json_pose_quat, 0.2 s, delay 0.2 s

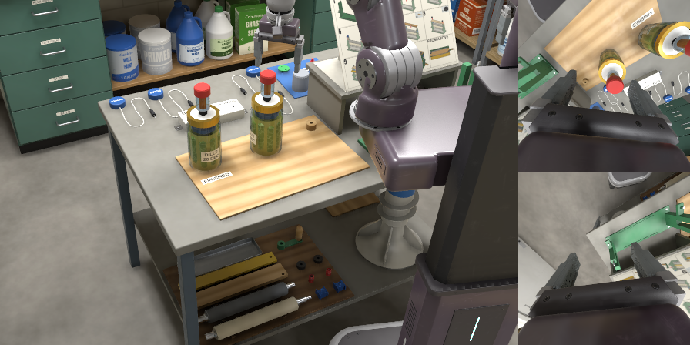R 403 -292 1143, 0 0 -100, 0 100 0, 94. L 451 335 1077, 0 0 -100, 42 91 0, 94. Base. Camera -970 608 1879, 77 -12 -63, -14 -99 2
{"right": {"position": [0.403, -0.292, 1.143], "rotation": [0.002, 0.000, -1.000, 0.000], "gripper": 0.094}, "left": {"position": [0.451, 0.335, 1.077], "rotation": [0.002, 0.214, 0.977, 0.000], "gripper": 0.094}, "base": [0.000, 0.000, 0.000]}

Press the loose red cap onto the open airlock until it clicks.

{"right": {"rotation": [0.001, 0.000, -1.000, 0.000]}, "left": {"position": [0.382, 0.308, 1.092], "rotation": [-0.001, 0.214, 0.977, -0.003]}}
